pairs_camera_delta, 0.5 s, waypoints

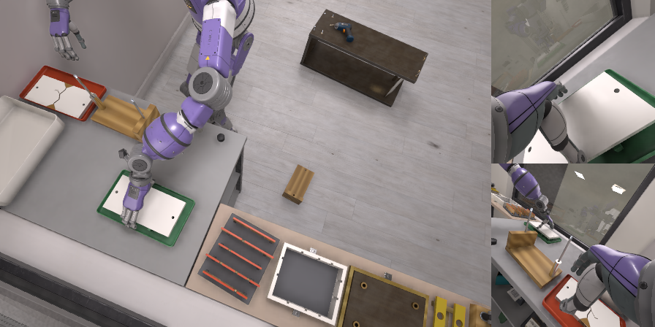R -626 -423 975, 10 58 81, -6 81 -58, 60, tips 15 9 125, 21 84 125, 4 84 125, -13 85 122. L -365 139 915, -1 36 93, 40 -85 34, 96, tips 15 35 108, 21 -128 109, 4 -128 111, -13 -128 107. Base. Camera 1721, 3 -35 -94

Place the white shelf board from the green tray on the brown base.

R: position x=+0 y=+1 z=+0 thumb thumb_x=+0 thumb_y=+0 thumb_z=+0 index index_x=+0 index_y=+0 index_z=+0 middle middle_x=+0 middle_y=+1 middle_z=+0 ring ring_x=+0 ring_y=-1 ring_z=+0 | L: position x=+0 y=+5 z=+13 rotation rx=+0.3 ry=-0.9 rz=-0.2 thumb thumb_x=+0 thumb_y=-11 thumb_z=+8 index index_x=+0 index_y=+11 index_z=+9 middle middle_x=+0 middle_y=+15 middle_z=+12 ring ring_x=+0 ring_y=+16 ring_z=+12 | base forward=+0 left=+0 turn_left=+0.0
